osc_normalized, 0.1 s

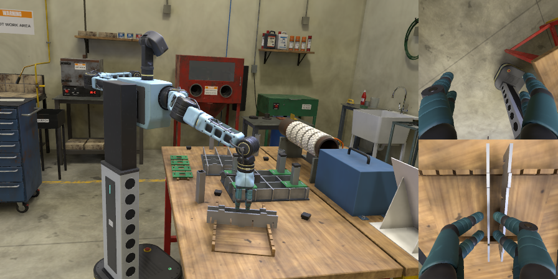R -20 -756 95, 0 0 -100, 72 69 0, 15, tips 19 -15 131, 19 16 131, -19 16 131, -19 -15 131. L 271 507 233, 0 0 -100, 41 -91 0, 112, tips 19 66 131, 19 -66 131, -19 -66 131, -19 66 131. Base. Camera -868 -1456 619, 67 70 -25, 74 -68 6

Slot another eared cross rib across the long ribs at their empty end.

[0.003, -0.005, -0.046, 0.000, 0.000, 0.000, 0.73, 0.000, 0.000, 0.000, 0.000, 0.000, 0.000, 0.000, 0.000, 0.000, 0.000, 0.000, 0.000, 0.000, 0.000, 0.000, 0.000, 0.000, 0.000, -1.00, 0.000, 0.000, 0.000, 0.000, 0.000, 0.000, 0.000, 0.000, 0.000, 0.000, 0.000, 0.000, 0.000, 0.000, 0.000]
